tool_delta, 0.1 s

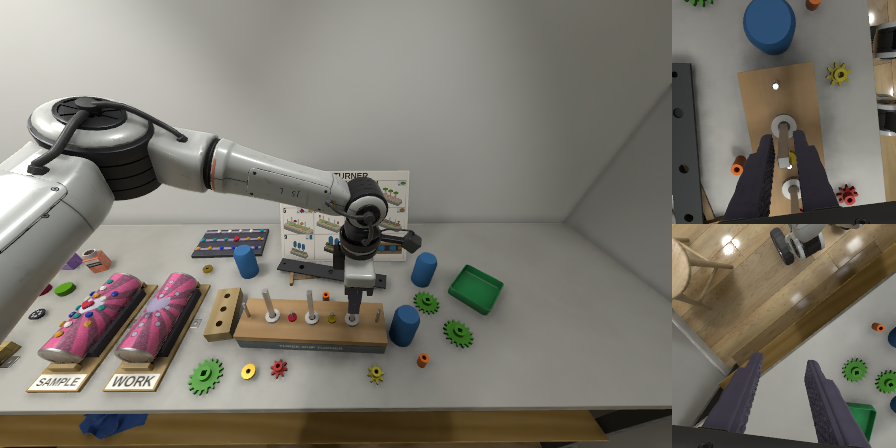R 378 244 50, 0 100 0, -68 0 73, 45. L 39 438 283, -1 100 0, -4 0 -100, 21. Base. Head 10 38. Camera 573, 0 61 79, 100 0 0

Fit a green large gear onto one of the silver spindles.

R500500500 L492503458500500500519 B500500500 E499500
